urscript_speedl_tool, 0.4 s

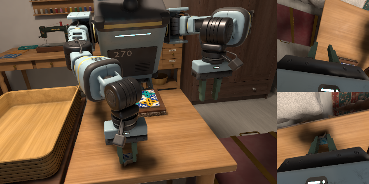R -50 410 415, -2 100 0, -99 -2 -15, 27. L 217 291 553, 1 100 1, -99 1 -15, 34. Base. Camera 432, -2 43 90, 100 5 0

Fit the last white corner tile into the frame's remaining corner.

speedl(in_tool([0.000, 0.001, -0.028, 0.00, 0.00, 0.00]), a=5) # right
rq_move(220) # right
speedl(in_tool([0.000, 0.000, 0.000, 0.00, 0.00, 0.00]), a=5) # left
rq_move(176) # left
set_base([0.000, 0.000, 0.000])
